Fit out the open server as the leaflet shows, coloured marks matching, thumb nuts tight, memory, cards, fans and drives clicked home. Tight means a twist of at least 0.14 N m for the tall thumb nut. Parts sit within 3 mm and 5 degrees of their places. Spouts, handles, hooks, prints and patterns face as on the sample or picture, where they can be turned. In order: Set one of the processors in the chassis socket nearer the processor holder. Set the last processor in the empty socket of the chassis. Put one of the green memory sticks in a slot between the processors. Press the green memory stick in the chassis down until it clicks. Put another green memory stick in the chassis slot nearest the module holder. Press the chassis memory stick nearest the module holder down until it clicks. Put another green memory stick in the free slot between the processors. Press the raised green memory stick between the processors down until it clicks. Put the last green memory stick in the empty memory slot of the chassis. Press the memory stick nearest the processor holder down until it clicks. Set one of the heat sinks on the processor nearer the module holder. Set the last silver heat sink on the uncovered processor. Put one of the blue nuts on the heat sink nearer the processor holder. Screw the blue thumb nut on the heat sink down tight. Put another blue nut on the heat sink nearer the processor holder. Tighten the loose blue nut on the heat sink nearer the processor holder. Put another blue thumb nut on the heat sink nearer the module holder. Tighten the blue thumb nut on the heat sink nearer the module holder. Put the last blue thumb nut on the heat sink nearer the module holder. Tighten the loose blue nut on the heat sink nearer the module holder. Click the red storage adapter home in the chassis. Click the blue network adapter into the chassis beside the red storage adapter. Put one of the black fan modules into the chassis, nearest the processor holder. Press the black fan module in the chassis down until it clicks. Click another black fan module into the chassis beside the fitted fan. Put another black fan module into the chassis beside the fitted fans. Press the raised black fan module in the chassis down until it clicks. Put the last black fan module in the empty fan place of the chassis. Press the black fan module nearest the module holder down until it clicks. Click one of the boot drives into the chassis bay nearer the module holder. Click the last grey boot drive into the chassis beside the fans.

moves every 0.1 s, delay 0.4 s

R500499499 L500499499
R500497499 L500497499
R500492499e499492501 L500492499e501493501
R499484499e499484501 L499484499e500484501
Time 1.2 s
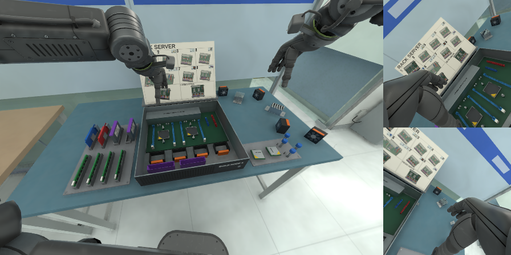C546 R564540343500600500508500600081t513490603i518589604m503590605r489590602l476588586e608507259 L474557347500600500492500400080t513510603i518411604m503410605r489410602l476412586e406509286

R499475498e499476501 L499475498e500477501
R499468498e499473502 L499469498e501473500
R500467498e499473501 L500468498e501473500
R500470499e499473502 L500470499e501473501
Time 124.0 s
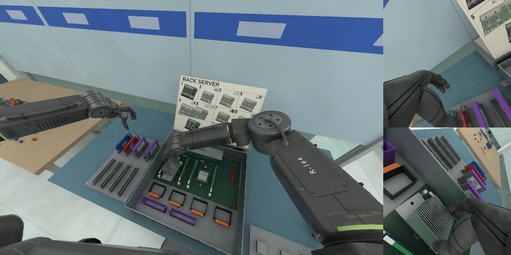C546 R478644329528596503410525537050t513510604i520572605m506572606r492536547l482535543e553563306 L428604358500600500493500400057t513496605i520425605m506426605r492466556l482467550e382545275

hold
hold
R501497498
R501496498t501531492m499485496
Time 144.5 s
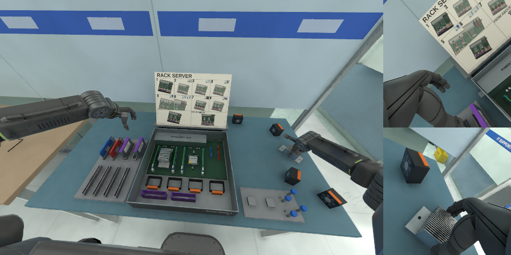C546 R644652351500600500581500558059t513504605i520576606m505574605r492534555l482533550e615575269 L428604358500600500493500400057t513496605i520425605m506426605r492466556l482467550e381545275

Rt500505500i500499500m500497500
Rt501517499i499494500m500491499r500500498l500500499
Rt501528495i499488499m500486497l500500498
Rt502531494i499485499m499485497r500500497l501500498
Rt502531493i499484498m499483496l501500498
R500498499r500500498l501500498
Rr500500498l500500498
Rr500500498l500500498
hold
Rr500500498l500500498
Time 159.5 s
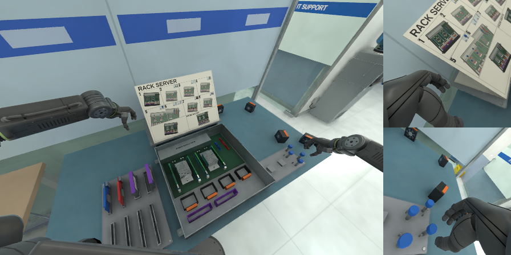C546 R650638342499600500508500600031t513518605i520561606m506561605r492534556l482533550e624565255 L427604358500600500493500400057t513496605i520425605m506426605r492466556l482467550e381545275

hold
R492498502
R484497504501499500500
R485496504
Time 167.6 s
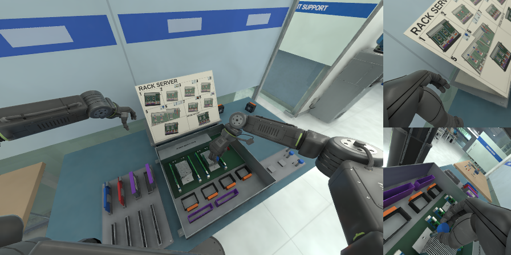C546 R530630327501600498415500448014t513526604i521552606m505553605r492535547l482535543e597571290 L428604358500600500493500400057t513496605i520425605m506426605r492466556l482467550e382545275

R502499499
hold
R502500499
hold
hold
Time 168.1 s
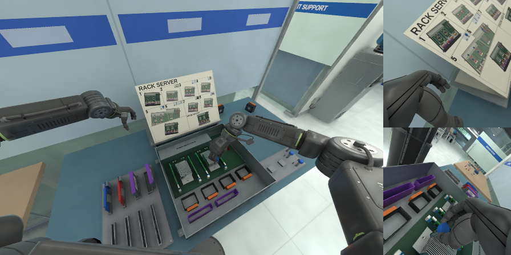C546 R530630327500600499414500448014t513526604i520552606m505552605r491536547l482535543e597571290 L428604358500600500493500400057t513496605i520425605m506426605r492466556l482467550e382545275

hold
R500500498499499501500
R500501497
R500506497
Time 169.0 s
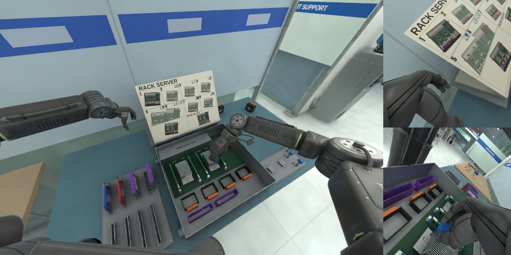C546 R530631327500600498415498447014t513526604i520552606m505552605r491536547l482535543e597571290 L428604358500600500493500400057t513496605i520425605m506426605r492466556l482467550e382545275

hold
hold
hold
hold
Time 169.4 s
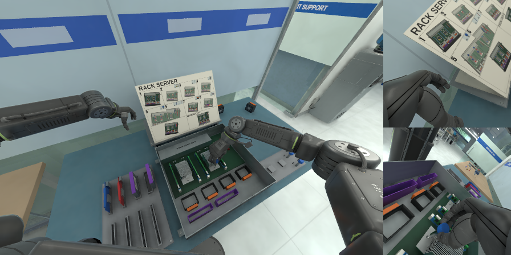C546 R530636326500600497415498447014t513526604i520552606m505552605r491536547l482535543e596574290 L428604358500600500493500400057t513496605i520425605m506426605r492466556l482467550e382545275

R500500499
Rt500510498m500497499
R500502498
R500503498
R500505498
R500505499
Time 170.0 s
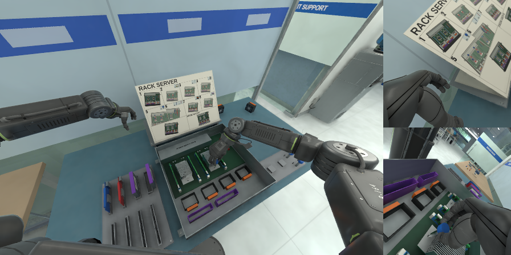C546 R530637327500600498415498447014t513526604i520552606m505552605r491536547l482535543e596574289 L428604358500600500493500400057t513496605i520425605m506426605r492466556l482467550e382545275

R501499499
hold
hold
hold
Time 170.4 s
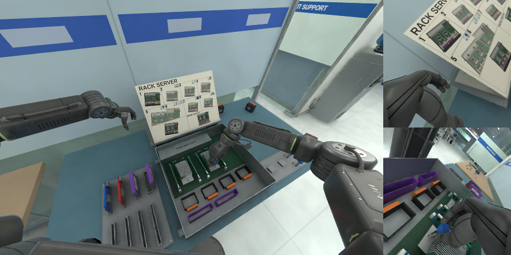C546 R530638326500600498415498447014t511526605i520552605m505553605r491536547l482535543e596575289 L428604358500600500493500400057t513496605i520425605m506426605r492466556l482467550e382545275

Rt503510497i499494498
hold
hold
R500497499499500499500
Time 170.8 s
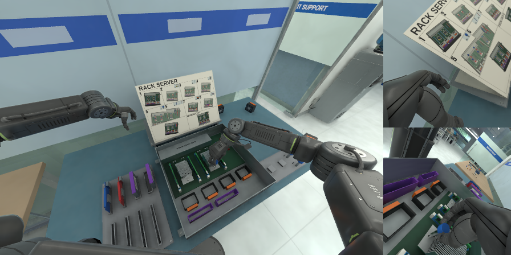C546 R530638326500600498415498447014t511526605i520552605m505553605r491536547l482535543e596575289 L428604358500600500493500400057t513496605i520425605m506426605r492466556l482467550e382545275

R500494499
R500490499
R501486499
R501485499
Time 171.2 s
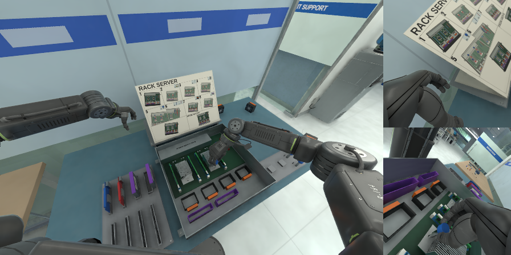C546 R530638326500600498415498447014t512526605i520552606m505553605r491536547l482535543e596575289 L428604358500600500493500400057t513496605i520425605m506426605r492466556l482467550e382545275

R501486499e502489502
R501490499
hold
hold
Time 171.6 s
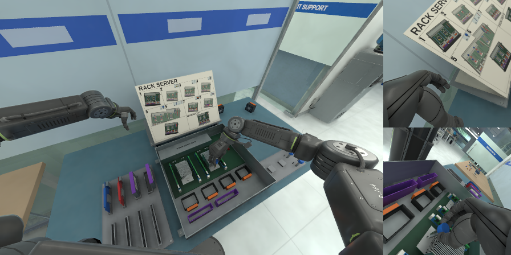C546 R530635326501600497415499448014t512526605i520552606m505553605r491536547l482535543e596574290 L428604358500600500493500400057t513496605i520425605m506426605r492466556l482467550e382545275

hold
R501499499501501500500
R501499499502501500500
R501503499
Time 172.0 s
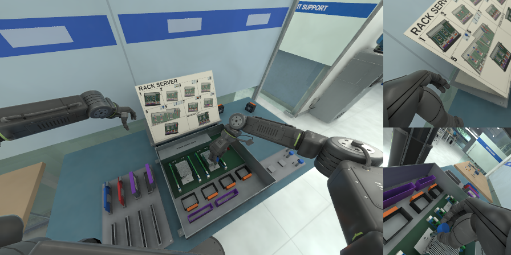C546 R530631327500600497415499448014t512526605i520552606m505553605r491536547l482535543e597571290 L428604358500600500493500400057t513496605i520425605m506426605r492466556l482467550e382545275

R501508498
R501513498
R500514499
R500511499
R500507499
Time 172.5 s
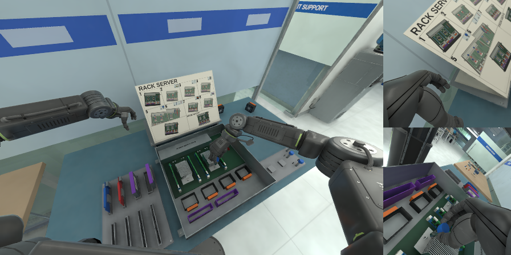C546 R530631327501600498414500448014t512526605i520552606m505553605r491536547l482535543e597571290 L428604358500600500493500400057t513496605i520425605m506426605r492466556l482467550e382545275

R501503499
R501501499
hold
hold
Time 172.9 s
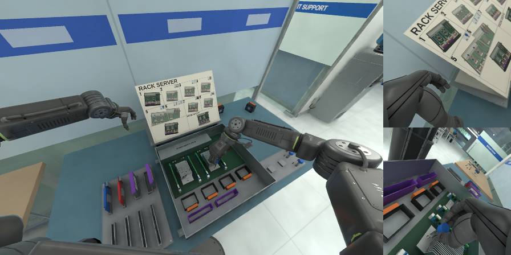C546 R530636326500600498414499448014t512526605i520552606m505553605r491536547l482535543e597573290 L428604358500600500493500400057t513496605i520425605m506426605r492466556l482467550e382545275

R501500499
R502500499500499500500
R502502499
R501503499
R501504499
R500505499
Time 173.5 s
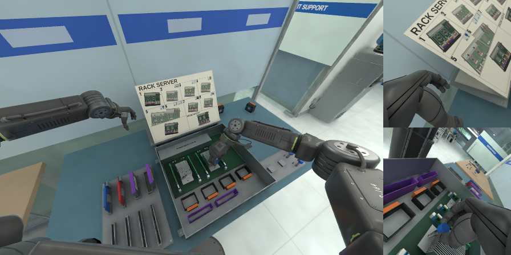C546 R530637326501600498414500448014t512526605i520552606m505553605r491536547l482535543e596574290 L428604358500600500493500400057t513496605i520425605m506426605r492466556l482467550e382545275

R501505499
R501506498t500510497
R501504498
R501499499
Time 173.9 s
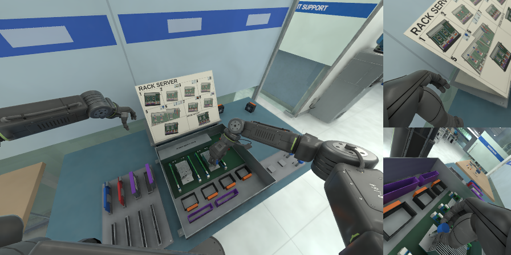C546 R530638327501600498415500447014t512526605i520552606m505553605r491536547l482535543e596574290 L428604358500600500493500400057t513496605i520425605m506426605r492466556l482467550e382545275

hold
hold
R501499499
hold
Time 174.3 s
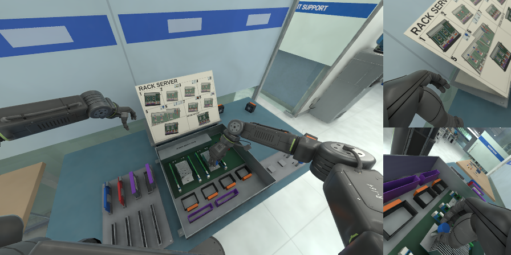C546 R530640327501600498415500447014t512526605i520552605m505553605r491536547l482535543e596575290 L428604358500600500493501400057t513496605i520425605m506426605r492466556l482467550e382545275

hold
R501499499500522500500
R501500499500543500500
R502500498500560500500e535493473
R502500498501564500500t503509498m500496499
R501500498501564501500
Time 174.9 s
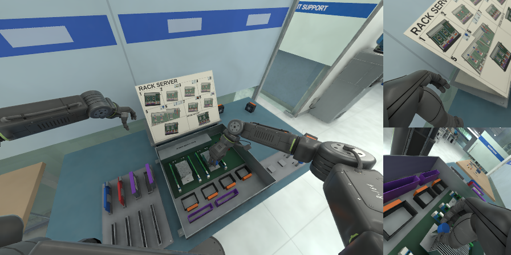C546 R530640326501600498415500448014t512526604i520552605m505553605r491536547l482535543e596575290 L428604358500600500493500400057t513496605i520425605m506426605r492466556l482467550e382545275

R500500498501562501500e519501479
R500500498500561502500
R500500498501563502500
R500499499502565501500
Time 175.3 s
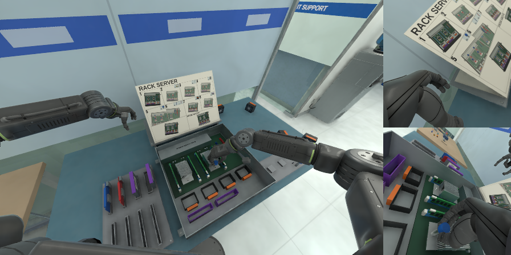C546 R530640327501600498401502512014t511527604i520553606m505554605r491536547l482535543e606573283 L428604358500600501493501400057t513496605i520425605m506426605r492466556l482467550e382545275

R500499499502566501500
R500499500502557501500e478533503
R500499500502544501500
R500499500501533500500e481513511
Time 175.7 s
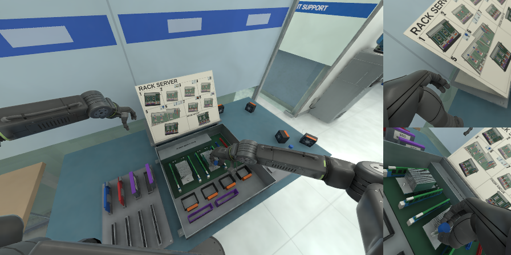C546 R530640326499600498434501575014t511527604i520553605m506554605r491536547l482535543e610576275 L428604358500600500493500400057t513496605i520425605m506426605r492466556l482467550e382545275

R498499499500527500500e483483529
R498500498500525500500e479448549
R500499499501519499500e481440548
R502499500500512499500t506509498m500494498
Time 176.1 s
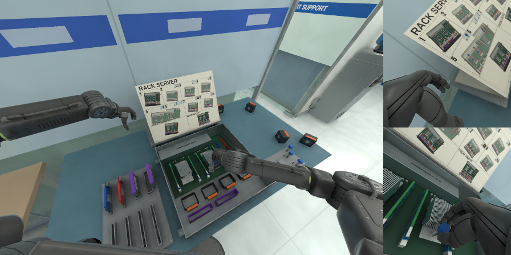C546 R530640326497600500491500600014t512526605i520552605m506553605r491536547l482535543e605587275 L428604358500600500493500400057t513496605i520425605m506426605r492466556l482467550e382545275

hold
hold
hold
R501499499500491499500t503509497m499496498e500485504
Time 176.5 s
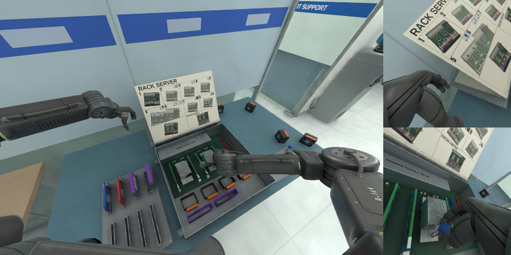C546 R529640326497600501518499598014t511526605i520552605m505554605r491536547l482535543e598577287 L428604358500600500493500400057t513496605i520425605m506426605r492466556l482467550e381545275

R501499500500481498500t501504499i500498499m500498499e504477503
R501499499500465497500t499500500i500501500m500501500
R501499499499452498500t499499500i500501500m501502500
R501500499499443499500t499499500i500502500m500503500
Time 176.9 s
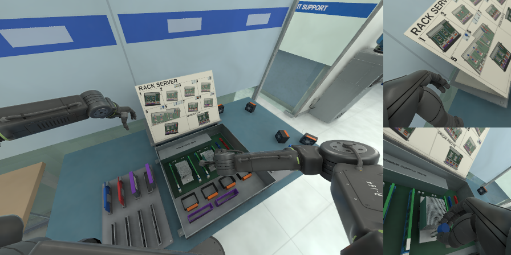C546 R530640326498600501521500598014t513525605i520552605m506552605r491536547l482535543e597573289 L428604358500600500493500400057t513496605i520425605m506426605r492466556l482467550e382545275

R501500499500439500500t499498500i500502500m500503500
R501500498500438501500t499496500i500504500m500504500
R501499498499441501500t500492499i500509500m500508500r500499503l500500501e485449515 Le501500501
R501497500500455502500t500488499i500513500m500513500l500498505
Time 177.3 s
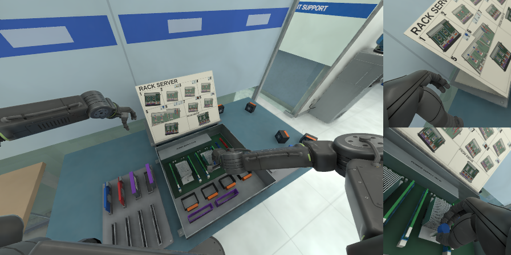C546 R530640326501600500478501598018t514523605i520553605m506554605r491536547l482535543e601565289 L428605358500600500493500400057t513496605i520425605m506426605r492466556l482467550e382545275

R501497501500470502500t500485500i500516500m500516500r500498506l500499503e470457520
R501497502501482501500t500487500i500513500m500512500r500500504e472468516
R502499502501487499500r500500503l501499502e488489507
R501499501501487500500r500500502l501499503e503510499
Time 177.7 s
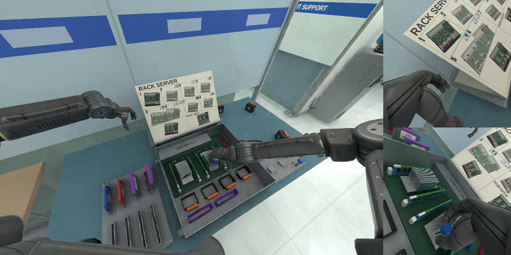C546 R530640325501600499419502559030t513518605i520560605m506561605r491535548l482535544e603553288 L428604358500600501493501400057t513496605i520425605m506426605r492466556l482467550e381545275

R499499498500486500500e517526491
R499499496500485501500r500500501
R501499497500486501500r500500501l500500501
R501500498500485500500
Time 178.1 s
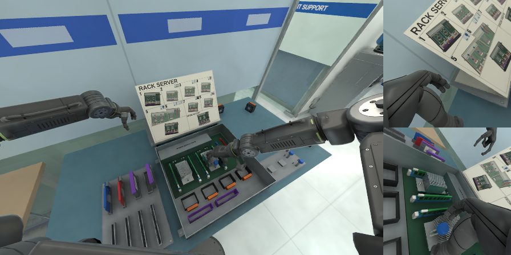C546 R530640327501600501408500539059t513504605i520575605m506575605r491534553l482533548e596541293 L428604358500600500493500400057t513496605i520425605m506426605r492466556l482467550e382545275

R501500499500473500500
R500500499500459500500e495532502
R500499499500463501500
R499498499500477501500
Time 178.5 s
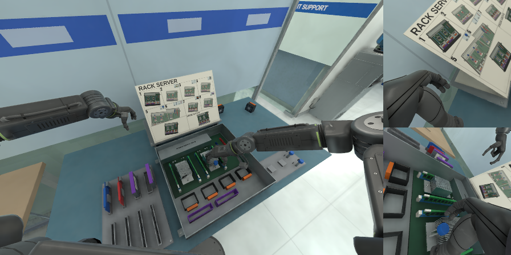C546 R530639327500600500403500523060t513503604i520575605m506575605r491534555l482533550e601550290 L428604358500600500493500400057t513496605i520425605m506426605r492466556l482467550e382545275

hold
R501499498
hold
R500500498
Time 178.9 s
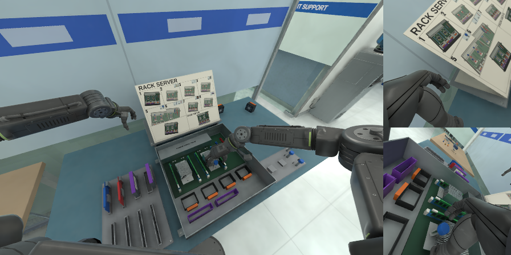C546 R530639326500600500401500484060t513503604i520575605m506575605r491534555l482533550e601559289 L428604358500600500493500400057t513496605i520425605m506426605r492466556l482467550e382544275

R489500497
R477501494
R477500491
R484500490
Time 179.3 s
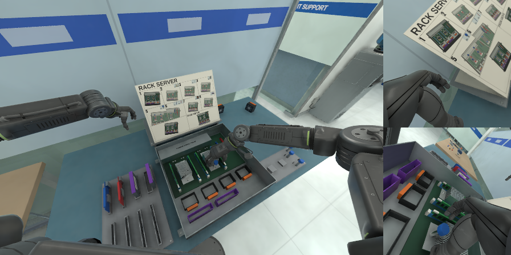C546 R530639326500600500402500480060t513503604i520575605m506575605r491534555l482533550e601560290 L428604358500600500493501400057t513496605i520425605m506426605r492466556l482467550e382545275

R491499490
R492499490t501505501
R490499493t501508501
R488499497t500510501
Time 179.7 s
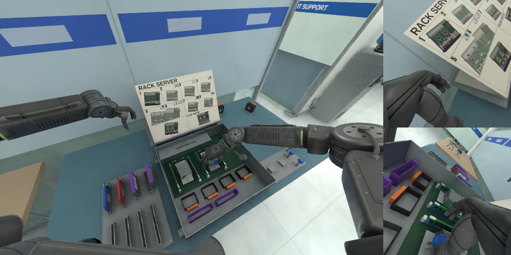C546 R524639325500600500402500480063t512500604i520575605m506575605r491534555l482533550e598560292 L428604358500600500493500400057t513496605i520425605m506426605r492466556l482467550e382544275

R489499503t498511501
R491499507t496512500
R496499510t493510500
R500500512t490506500
